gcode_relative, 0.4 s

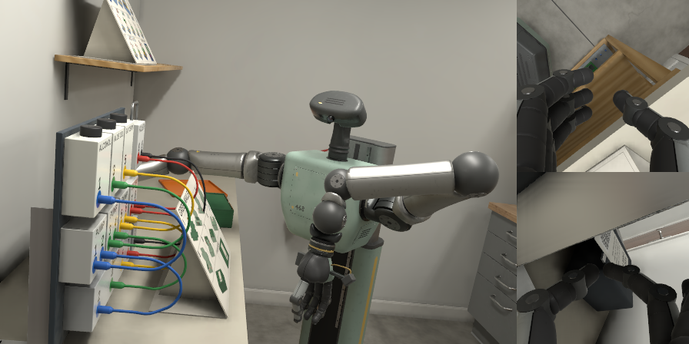R 678 -431 936, 44 87 -24, 43 3 90, 3, tips 0 -13 141, 23 89 139, 0 8 143, -23 90 139. L 473 230 920, 19 0 -98, 98 0 19, 20, tips 0 20 145, 23 -18 146, 0 -18 146, -23 -18 147. Base. Camera 1320 755 1451, -75 -63 -21, -66 74 13

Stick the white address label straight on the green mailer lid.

T1 G91 G1 X-2.3 Y17.5 Z-7.5 A0.1 B-5.6 C4.3 S29.0
T1 M100 (thumb) 0.0 0.7 1.0
T1 M100 (index) 0.0 4.9 -3.8
T1 M100 (middle) 0.0 0.6 -0.4
T1 M100 (ring) 0.0 4.6 -3.7
T2 G91 G1 X0.0 Y0.0 Z0.0 A0.0 B0.0 C0.0 S20.3
